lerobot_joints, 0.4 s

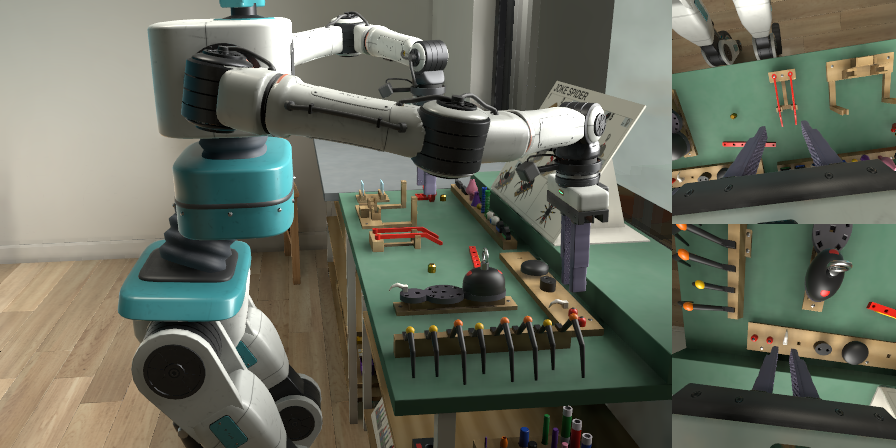R joints 79 23 -84 65 -102 84 -139, 590 -159 61, 6 0 -100, -1 100 0, 22. L joints 101 47 -102 115 -85 84 -113, 410 192 138, 0 0 -100, -2 100 0, 64. Torso joints 327. Base. Camera 161 -1146 497, 4 95 -31, 100 -5 -2
{"right_j1.pos": 79.2, "right_j2.pos": 22.8, "right_j3.pos": -84.5, "right_j4.pos": 64.7, "right_j5.pos": -101.7, "right_j6.pos": 84.4, "right_j7.pos": -138.9, "right_grip.pos": 17, "left_j1.pos": 100.6, "left_j2.pos": 47.4, "left_j3.pos": -101.8, "left_j4.pos": 114.6, "left_j5.pos": -85.2, "left_j6.pos": 83.6, "left_j7.pos": -112.8, "left_grip.pos": 50, "t1.pos": 327.2, "forward.pos": 0.0, "left.pos": 0.0, "turn_left.pos": 0.0}

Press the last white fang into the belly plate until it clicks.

{"right_j1.pos": 78.9, "right_j2.pos": 22.9, "right_j3.pos": -84.6, "right_j4.pos": 64.8, "right_j5.pos": -102.0, "right_j6.pos": 84.0, "right_j7.pos": -138.7, "right_grip.pos": 17, "left_j1.pos": 100.6, "left_j2.pos": 47.4, "left_j3.pos": -101.8, "left_j4.pos": 114.6, "left_j5.pos": -85.2, "left_j6.pos": 83.6, "left_j7.pos": -112.8, "left_grip.pos": 50, "t1.pos": 327.2, "forward.pos": 0.0, "left.pos": 0.0, "turn_left.pos": 0.0}
